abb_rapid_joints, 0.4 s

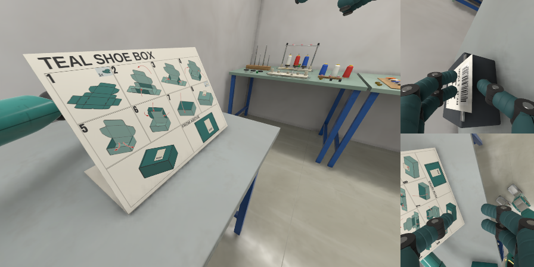R joints 146 68 -129 111 -47 53 5, 438 -154 1112, 15 24 -96, -74 -61 -27, 37, tips 0 -27 145, 12 26 147, -12 27 146. L joints 45 31 -20 56 38 -15 17, 750 293 859, 93 -16 -32, -35 -21 -91, 26, tips 0 22 146, 12 -21 146, -12 -21 146. Torso joints 483. Base. Head 0 32. Camera 198 0 1060, 85 0 -52, 0 -100 0
T_ROB_R: MoveAbsJ [146.3,67.8,-129.2,110.6,-47.0,52.9,4.9], vmax, fine, tool0;
T_ROB_R: g_MoveTo 36.5;
T_ROB_R: Set_thumb [0.0,-27.2,145.4];
T_ROB_R: Set_index [11.5,26.3,146.5];
T_ROB_R: Set_middle [-11.5,26.5,146.5];
T_ROB_L: MoveAbsJ [45.1,31.1,-20.4,56.5,38.2,-14.9,17.4], vmax, fine, tool0;
T_ROB_L: g_MoveTo 25.8;
T_ROB_L: Set_thumb [0.0,21.9,145.6];
T_ROB_L: Set_index [11.5,-21.2,146.3];
T_ROB_L: Set_middle [-11.5,-20.9,146.5];
Set_torso [482.5];
Set_base [0.0,0.0,0.0];
Set_head [0.0,31.6];

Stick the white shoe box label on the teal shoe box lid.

T_ROB_R: Set_thumb [0.0,-27.1,145.2];
T_ROB_R: Set_index [11.5,26.2,146.6];
T_ROB_R: Set_middle [-11.5,26.4,146.6];
T_ROB_L: MoveAbsJ [46.6,30.7,-21.5,54.1,39.2,-14.0,16.9], vmax, fine, tool0;
T_ROB_L: g_MoveTo 10.0;
T_ROB_L: Set_thumb [0.0,13.2,145.6];
T_ROB_L: Set_index [11.5,-12.4,146.9];
T_ROB_L: Set_middle [-11.5,-12.4,146.5];
Set_base [-0.1,0.1,0.0];
